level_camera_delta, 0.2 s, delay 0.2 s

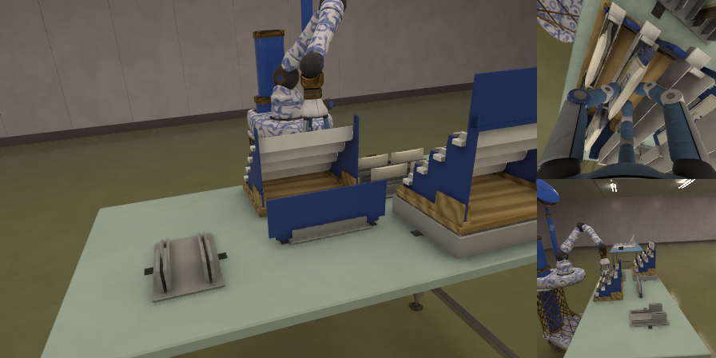R 133 339 1170, 1 100 -6, 24 -6 -97, 24, tips 0 -20 147, 17 10 147, -17 11 147. Base. Camera 492, -2 36 93, 100 7 0

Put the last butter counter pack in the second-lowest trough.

R500507500500500500485t500508497i495495497m505496498
